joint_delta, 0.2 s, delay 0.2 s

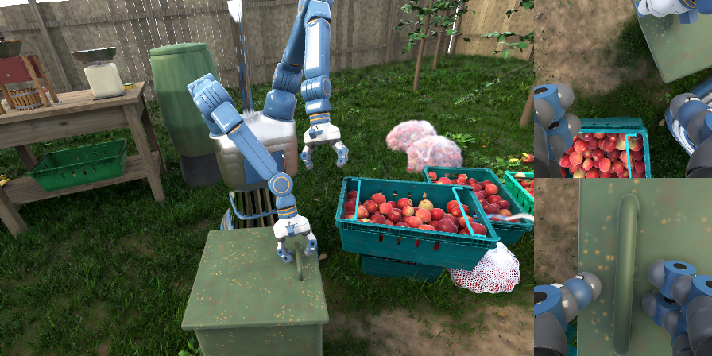R joints 0 79 9 75 89 -24 11, 620 -39 557, 42 5 -91, -31 -93 -19, 35, tips 0 -29 116, 15 29 117, -15 29 118. L joints -16 35 -9 115 129 -18 -78, 512 107 784, 37 -5 -93, -62 -76 -20, 76, tips 0 50 116, 15 -48 118, -16 -49 118. Torso joints 20. Camera 1211 -261 1176, -85 22 -49, 30 95 -10

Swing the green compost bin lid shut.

R491452498560485496533534t500480500i500519500m500519500 L500500500500500500500501t500500500i500500500m500500500
